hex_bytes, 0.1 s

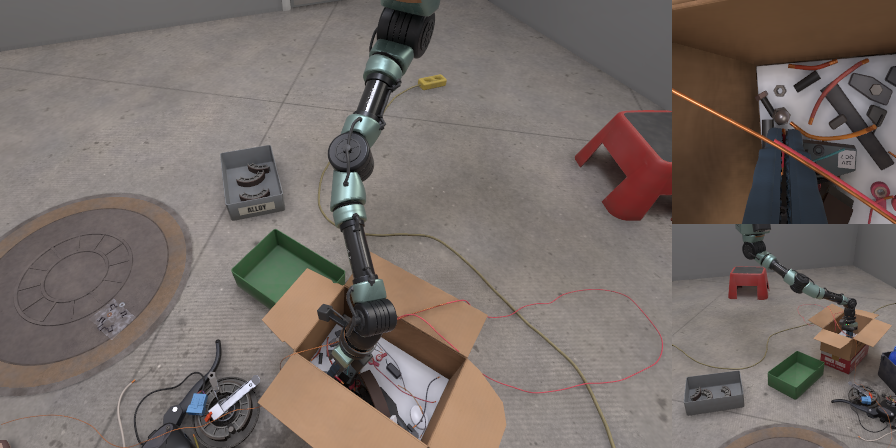R -5 822 257, -29 95 -8, 66 26 71, 3. Camera 967, 0 77 63, 100 0 0

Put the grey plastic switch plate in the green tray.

7FC7E682481B80C804EF5
